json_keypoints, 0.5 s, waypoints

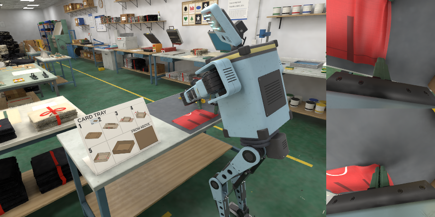R 442 -127 821, -37 9 -92, -2 -100 -9, 2. L 299 -143 819, 3 8 -100, 0 -100 -8, 0. Base. Camera -525 1045 1474, 71 -58 -40, -64 -76 -5
{"right": {"points": [486.4, -138.5, 931.4, 442.1, -116.2, 821.6, 441.6, -138.2, 819.5]}, "left": {"points": [295.6, -153.3, 938.1, 299.3, -153.2, 817.8, 299.4, -133.3, 819.4]}, "base": [0.0, 0.0, 0.000]}

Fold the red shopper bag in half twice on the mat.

{"right": {"points": [485.9, -132.7, 962.2, 442.0, -113.5, 851.5, 441.4, -137.9, 850.2]}, "left": {"points": [296.8, -147.5, 970.9, 300.3, -151.7, 850.6, 300.4, -131.8, 851.5]}, "base": [0.1, 0.1, 0.000]}
